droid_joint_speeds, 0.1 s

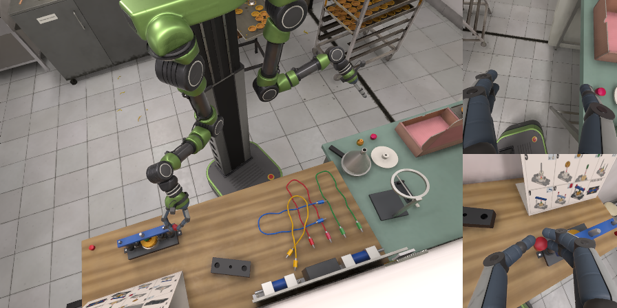R joints 64 -15 131 41 -94 56, 331 -534 1025, 41 -57 -72, -61 -75 25, 13, tips 0 -15 145, 12 12 144, -12 18 146. L joints 72 -17 125 41 -77 79, 267 573 975, 17 55 -82, 95 -30 0, 126, tips 0 75 145, 12 -74 147, -12 -74 147. Torso joints 717. Base. Camera 740 -430 2047, -45 22 -87, 59 80 -10

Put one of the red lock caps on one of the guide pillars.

[0.33, 0.10, -0.15, 0.10, -0.17, -0.25, 1.00, 0.000, 0.000, 0.000, 0.000, 0.000, 0.000, 0.000, 0.000, 0.000, 0.00, 0.00, 0.00, 0.00, 0.00, 0.00, 0.00, 0.000, 0.000, 0.000, 0.000, 0.000, 0.000, 0.000, 0.000, 0.000, 0.000, 0.000, 0.000, 0.00]
